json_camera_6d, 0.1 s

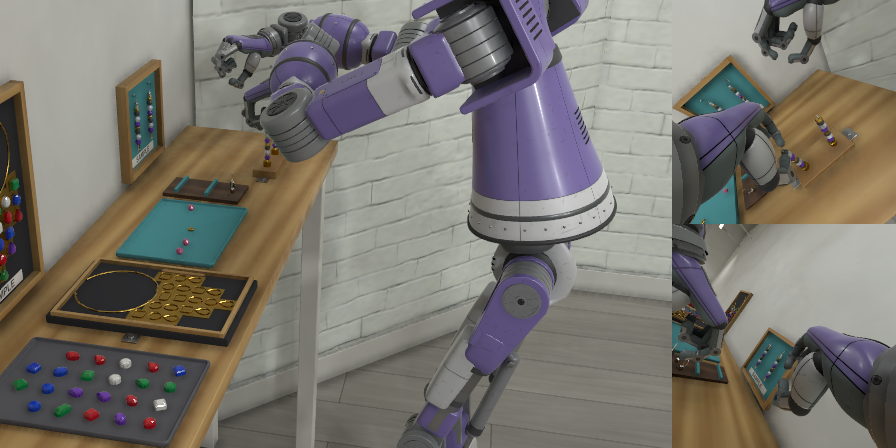R -236 -299 1900, -50 86 -11, -50 -39 -77, 8, tips 17 31 106, 18 64 108, 6 43 74, -10 40 66. L -142 -184 1822, -5 90 44, 94 19 -28, 7, tips 17 -30 106, 18 -61 108, 6 -43 70, -10 -41 62. Base. Camera 729, 4 -90 -44
{"right": {"position": [-0.236, -0.299, 1.900], "rotation": [0.706, 0.333, -0.625, -0.500, -0.392, -0.772], "gripper": 0.008, "thumb": [0.017, 0.031, 0.106], "index": [0.018, 0.064, 0.108], "middle": [0.006, 0.043, 0.074], "ring": [-0.010, 0.040, 0.066]}, "left": {"position": [-0.142, -0.184, 1.822], "rotation": [0.337, -0.397, 0.854, 0.940, 0.192, -0.282], "gripper": 0.007, "thumb": [0.017, -0.030, 0.106], "index": [0.018, -0.061, 0.108], "middle": [0.006, -0.043, 0.070], "ring": [-0.010, -0.041, 0.062]}, "base": [0.000, 0.000, 0.000]}

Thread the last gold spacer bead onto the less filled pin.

{"right": {"position": [-0.236, -0.299, 1.900], "rotation": [0.706, 0.333, -0.625, -0.500, -0.392, -0.772], "gripper": 0.008, "thumb": [0.017, 0.030, 0.106], "index": [0.018, 0.064, 0.108], "middle": [0.006, 0.043, 0.075], "ring": [-0.010, 0.040, 0.067]}, "left": {"position": [-0.142, -0.185, 1.822], "rotation": [0.337, -0.397, 0.854, 0.940, 0.192, -0.282], "gripper": 0.008, "thumb": [0.017, -0.030, 0.106], "index": [0.018, -0.064, 0.108], "middle": [0.006, -0.043, 0.074], "ring": [-0.010, -0.040, 0.065]}, "base": [0.000, 0.000, 0.000]}
